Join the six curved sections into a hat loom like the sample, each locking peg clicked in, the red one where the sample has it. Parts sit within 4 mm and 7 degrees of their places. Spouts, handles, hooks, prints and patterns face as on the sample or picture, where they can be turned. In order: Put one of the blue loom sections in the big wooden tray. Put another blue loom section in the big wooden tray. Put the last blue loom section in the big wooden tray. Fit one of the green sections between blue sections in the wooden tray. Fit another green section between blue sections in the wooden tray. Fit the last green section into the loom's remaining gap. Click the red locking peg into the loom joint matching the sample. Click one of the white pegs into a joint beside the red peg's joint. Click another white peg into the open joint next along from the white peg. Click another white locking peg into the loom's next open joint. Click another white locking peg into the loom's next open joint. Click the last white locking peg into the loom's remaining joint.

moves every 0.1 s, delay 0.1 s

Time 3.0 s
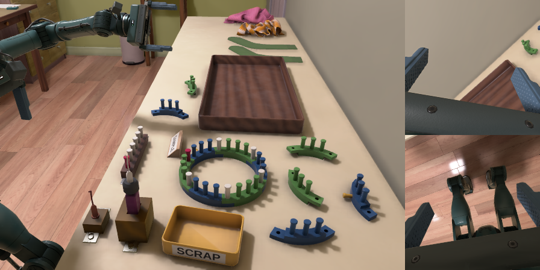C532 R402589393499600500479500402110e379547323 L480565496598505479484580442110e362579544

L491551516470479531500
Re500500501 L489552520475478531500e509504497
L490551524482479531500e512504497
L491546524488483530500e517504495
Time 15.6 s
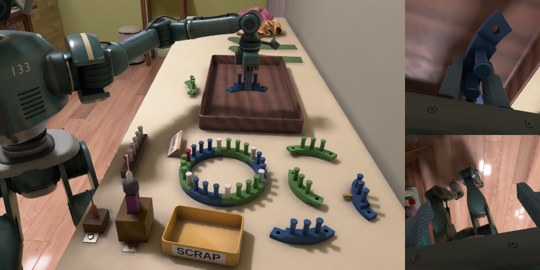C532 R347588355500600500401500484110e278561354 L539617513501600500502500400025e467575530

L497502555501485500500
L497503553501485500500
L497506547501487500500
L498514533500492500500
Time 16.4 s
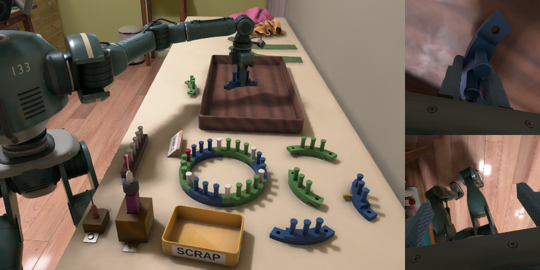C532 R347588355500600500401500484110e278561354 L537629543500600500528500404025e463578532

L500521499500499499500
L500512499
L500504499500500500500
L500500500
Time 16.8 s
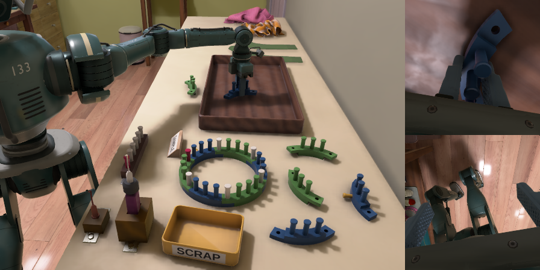C532 R347588355500600500401500484110e278561354 L537636543501600501529500404025e462582532

hold
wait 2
L500501500
L500503500
L500505500
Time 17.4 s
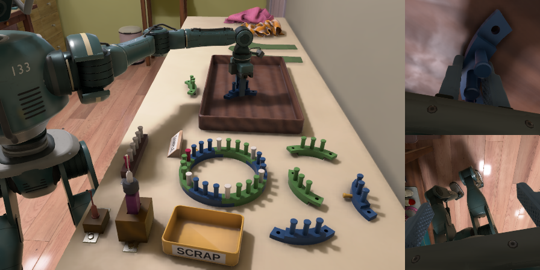C532 R347588355500600500401500484110e278561354 L537636543501600501529500404025e462582532

L500505500
L500505500
L499506500
L499506500
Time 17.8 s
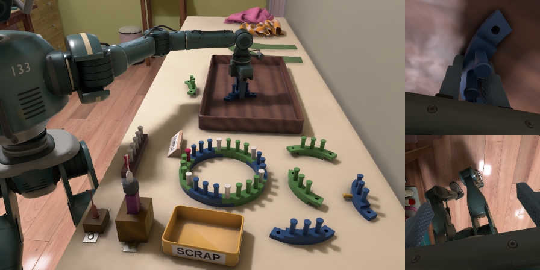C532 R347588355500600500401500484110e278561354 L537639543501600501529500404025e462583532

L499505500
L500500500
hold
hold
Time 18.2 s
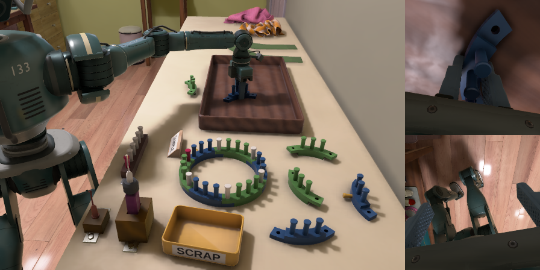C532 R347588355500600500401500484110e278561354 L537639543501600500529500404025e462583532

hold
hold
hold
L500500500500500500517
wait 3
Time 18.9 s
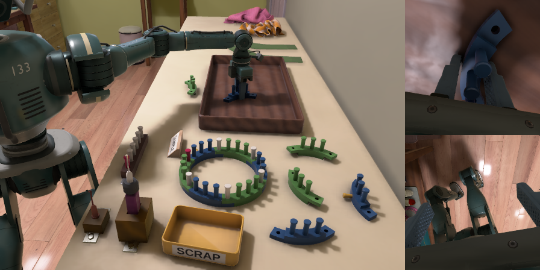C532 R347588355500600500401500484110e278561354 L537639543501600500529500404035e462583532

L500496500
L500488500
L500477500
L500464500
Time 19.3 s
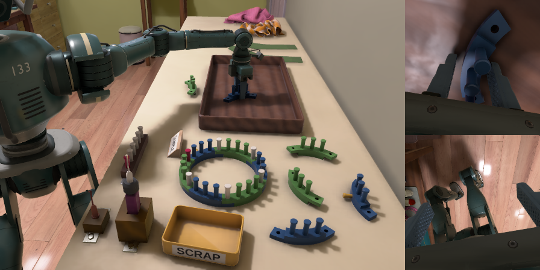C532 R347588355500600500401500484110e278561354 L537637543501600501529500404042e462582532

L500457495499503501500
L502460481499510501500
L504470466500519501500
L505485454500526502500
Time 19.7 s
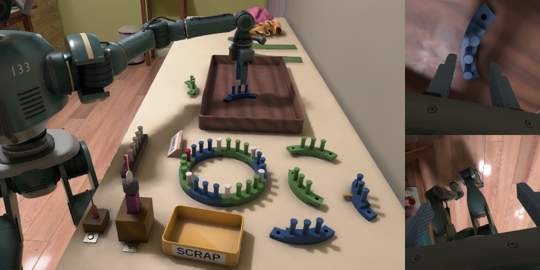C532 R347588355500600500401500484110e278561354 L537621540500600500523500403042e463575532

L505496447500530503506
L505500444500531503500
L505500444500532503500
L505500445500532502500e519491488
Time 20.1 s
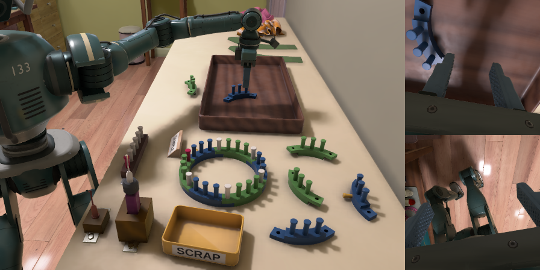C532 R347588355499600500401500484110e278561354 L539617518497600501482500402048e467574530

L505500445501531502500e520491486
L505500445501531502500e524497483
L506500444501532502500
L506500445501531502500
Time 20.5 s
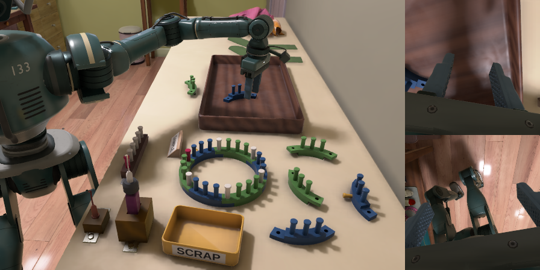C532 R347588355500600500401500484110e278561354 L541617495494600505439500420048e476571524

L506500445502531502500
L506501445502531501500
L507501445502531501500
L506501446502531501500
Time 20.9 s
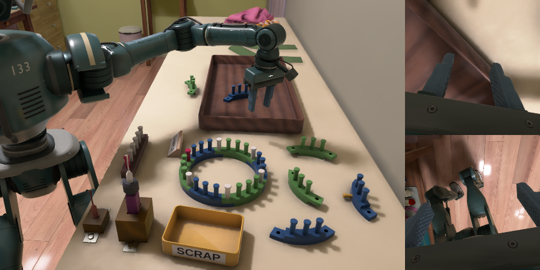C532 R347588355500600500401500484110e278561354 L543617471495599510410500456048e487573513

L507502446502532501500
L507502445503532500500
L507502444503531499500
L507503445502531499500
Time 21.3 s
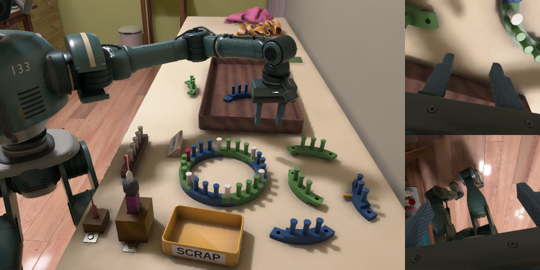C532 R347588355500600500401500484110e278561354 L546618448500599515400500502048e498577497

L507503445502531500500
L507503445502531499500e513508455
L507503444502531498500e510504454
L508503443501532498500e506503455
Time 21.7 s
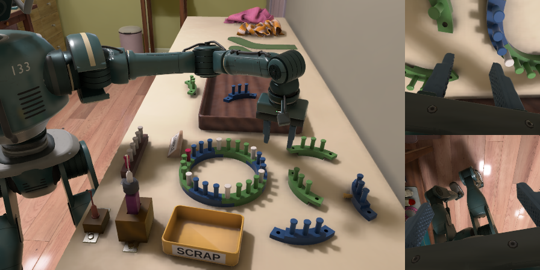C532 R347588355499600500401500484110e278561354 L548619424508598517411499546048e505582478

L507503443501532498500e504501454
L507503444501531498500e501501453
L507504444501531498500e498500453
L507504443501532498500
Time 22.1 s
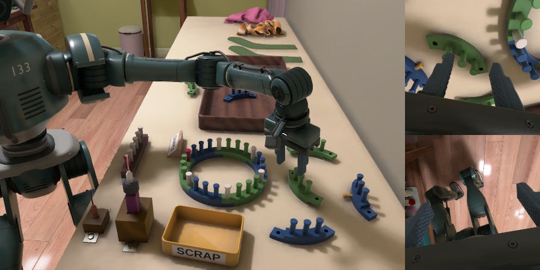C532 R347588355500600500401500484110e278561354 L551620400517598513441500581048e506583458

L507504444501531497500
L506503449500528497500
L505504458500523498500
L504506472499516498500
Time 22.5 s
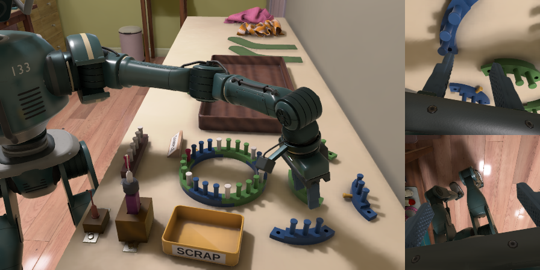C532 R347588355500600500401500484110e278561354 L554622377525597505481499598048e503582438

L503507484499509499500
L502504494
L501501498500501500500
hold
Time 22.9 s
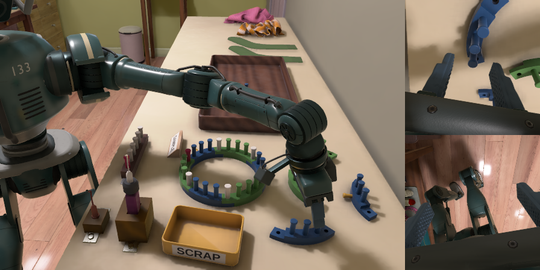C532 R347588355499600500401500484110e278561354 L555624369526596501497500600048e500582431

hold
L498506501500500500494
L496513501
L496521500
